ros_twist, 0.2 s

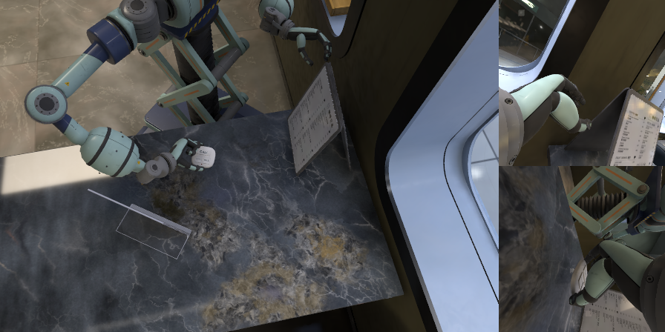R 314 -360 803, 58 47 -67, -60 80 3, 49, tips 13 5 125, 15 91 126, 6 45 63, -10 43 55. L 480 81 967, 77 -57 -29, -64 -70 -33, 34, tips 15 -22 124, 21 -71 125, 4 -71 125, -12 -72 122. Camera 770 -749 1998, -23 34 -91, 83 56 0

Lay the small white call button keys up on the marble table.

right_twist: {linear: {x: -0.086, y: -0.029, z: -0.067}, angular: {x: -0.01, y: -0.01, z: -0.06}}
right_gripper: {position: 0.033}
right_thumb: {thumb_x: 0.000, thumb_y: 0.000, thumb_z: 0.000}
right_index: {index_x: 0.000, index_y: 0.000, index_z: 0.000}
right_middle: {middle_x: 0.000, middle_y: 0.000, middle_z: 0.000}
right_ring: {ring_x: 0.000, ring_y: 0.000, ring_z: 0.000}
left_twist: {linear: {x: 0.000, y: 0.000, z: 0.000}, angular: {x: 0.00, y: 0.00, z: 0.00}}
left_gripper: {position: 0.034}
left_thumb: {thumb_x: 0.000, thumb_y: 0.000, thumb_z: 0.000}
left_index: {index_x: 0.000, index_y: 0.000, index_z: 0.000}
left_middle: {middle_x: 0.000, middle_y: 0.000, middle_z: 0.000}
left_ring: {ring_x: 0.000, ring_y: 0.000, ring_z: 0.000}
